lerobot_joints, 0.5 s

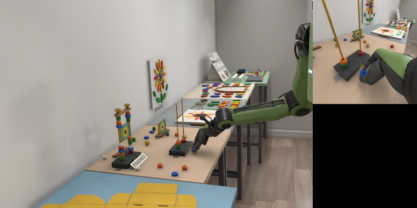R joints -10 43 92 -56 111, 463 -501 25, 51 7 -85, 13 -99 0, 10, tips 15 28 124, 16 63 126, 7 44 68, -10 40 60. Torso joints 754. Base. Camera 401 894 554, 15 -96 -22, -99 -14 -6
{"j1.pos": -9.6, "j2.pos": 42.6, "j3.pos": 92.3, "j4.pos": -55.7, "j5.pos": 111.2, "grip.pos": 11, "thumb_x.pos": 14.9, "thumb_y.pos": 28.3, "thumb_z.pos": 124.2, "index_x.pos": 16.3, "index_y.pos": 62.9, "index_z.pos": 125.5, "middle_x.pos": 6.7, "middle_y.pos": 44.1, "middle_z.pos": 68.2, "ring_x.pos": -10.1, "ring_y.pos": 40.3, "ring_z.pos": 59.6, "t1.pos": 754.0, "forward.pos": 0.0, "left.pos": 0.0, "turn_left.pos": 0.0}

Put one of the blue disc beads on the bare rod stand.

{"j1.pos": -3.4, "j2.pos": 47.2, "j3.pos": 107.3, "j4.pos": -80.8, "j5.pos": 116.3, "grip.pos": 0, "thumb_x.pos": 16.4, "thumb_y.pos": 38.0, "thumb_z.pos": 122.3, "index_x.pos": 16.6, "index_y.pos": 53.7, "index_z.pos": 123.2, "middle_x.pos": 6.7, "middle_y.pos": 44.1, "middle_z.pos": 64.7, "ring_x.pos": -10.2, "ring_y.pos": 42.3, "ring_z.pos": 56.7, "t1.pos": 754.1, "forward.pos": 0.0, "left.pos": 0.0, "turn_left.pos": 0.0}
